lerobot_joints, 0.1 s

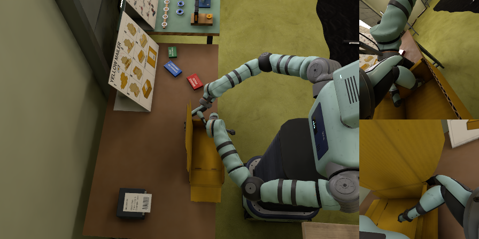R joints 38 44 -40 83 107 -36 53, 555 -116 866, -9 94 -32, 94 -2 -34, 81, tips 21 -12 102, 18 89 104, 4 90 105. L joints 71 11 -65 68 92 -62 -6, 469 -146 850, 1 0 -100, -9 100 0, 4, tips 9 -34 102, 16 -49 104, 4 -51 104. Torso joints 253. Base. Camera 556 455 2183, 5 -42 -90, -100 -4 -4
{"right_j1.pos": 37.9, "right_j2.pos": 44.2, "right_j3.pos": -39.8, "right_j4.pos": 82.7, "right_j5.pos": 107.5, "right_j6.pos": -36.5, "right_j7.pos": 53.3, "right_grip.pos": 100, "right_thumb_x.pos": 20.6, "right_thumb_y.pos": -11.6, "right_thumb_z.pos": 102.5, "right_index_x.pos": 17.8, "right_index_y.pos": 89.1, "right_index_z.pos": 104.1, "right_middle_x.pos": 3.6, "right_middle_y.pos": 89.8, "right_middle_z.pos": 105.0, "left_j1.pos": 71.2, "left_j2.pos": 10.7, "left_j3.pos": -64.7, "left_j4.pos": 67.6, "left_j5.pos": 92.2, "left_j6.pos": -62.0, "left_j7.pos": -6.5, "left_grip.pos": 4, "left_thumb_x.pos": 9.2, "left_thumb_y.pos": -33.8, "left_thumb_z.pos": 102.4, "left_index_x.pos": 16.4, "left_index_y.pos": -49.1, "left_index_z.pos": 103.9, "left_middle_x.pos": 3.6, "left_middle_y.pos": -50.7, "left_middle_z.pos": 103.9, "t1.pos": 252.8, "forward.pos": 0.0, "left.pos": 0.0, "turn_left.pos": 0.0}

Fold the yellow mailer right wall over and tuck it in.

{"right_j1.pos": 36.9, "right_j2.pos": 43.0, "right_j3.pos": -38.8, "right_j4.pos": 81.7, "right_j5.pos": 108.6, "right_j6.pos": -36.3, "right_j7.pos": 50.2, "right_grip.pos": 100, "right_thumb_x.pos": 7.1, "right_thumb_y.pos": -8.9, "right_thumb_z.pos": 102.5, "right_index_x.pos": 17.8, "right_index_y.pos": 88.5, "right_index_z.pos": 104.4, "right_middle_x.pos": 3.6, "right_middle_y.pos": 89.9, "right_middle_z.pos": 105.0, "left_j1.pos": 71.1, "left_j2.pos": 10.2, "left_j3.pos": -64.8, "left_j4.pos": 66.4, "left_j5.pos": 92.5, "left_j6.pos": -62.1, "left_j7.pos": -7.3, "left_grip.pos": 0, "left_thumb_x.pos": 11.4, "left_thumb_y.pos": -55.1, "left_thumb_z.pos": 92.2, "left_index_x.pos": 16.6, "left_index_y.pos": -36.1, "left_index_z.pos": 98.8, "left_middle_x.pos": 4.0, "left_middle_y.pos": -41.4, "left_middle_z.pos": 100.0, "t1.pos": 251.7, "forward.pos": 0.0, "left.pos": -0.1, "turn_left.pos": 0.0}
